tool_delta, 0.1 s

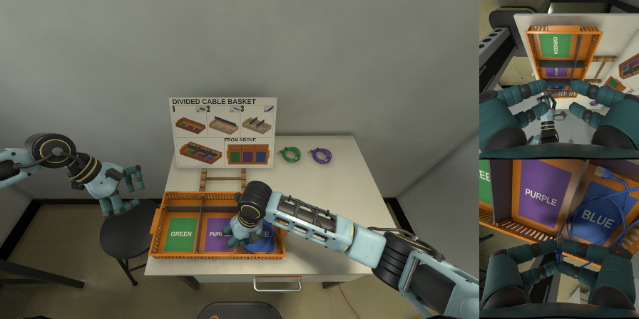R 7 652 205, -14 99 -8, 94 16 32, 3, tips 19 -9 109, 19 10 108, -19 6 110, -19 -7 110. L -272 507 266, 42 91 0, 0 -1 100, 27, tips 19 22 109, 19 -22 109, -19 -22 109, -19 22 109. Base. Head 0 52. Camera 1514, 0 79 62, 100 0 0

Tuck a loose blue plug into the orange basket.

R513512498500503514497t500503498i500496497m500492495r500509494 L500500500500500500499t500500500i500500500m500500500r500500500 B500500500 E500500
